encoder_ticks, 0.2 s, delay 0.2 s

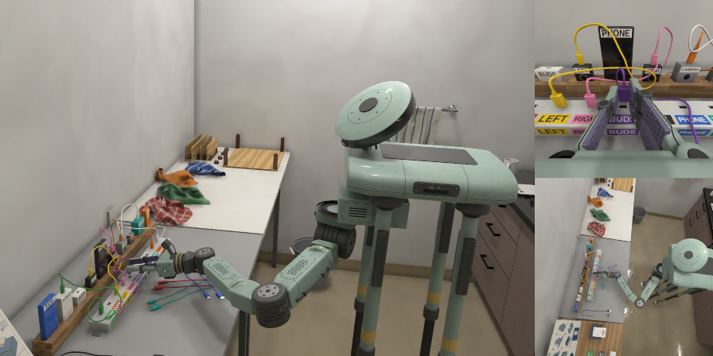R joints -68 80 100 120 2 -53 94, 873 47 892, 98 0 -19, 0 -100 0, 16. Torso joints 618. Base. Camera 281 1556 1734, 10 -94 -31, -99 -12 4
1273,2959,3183,3415,2075,1443,3117,16,618,0,0,2048

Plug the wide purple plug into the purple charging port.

1273,2966,3178,3417,2066,1442,3118,1,618,0,0,2048
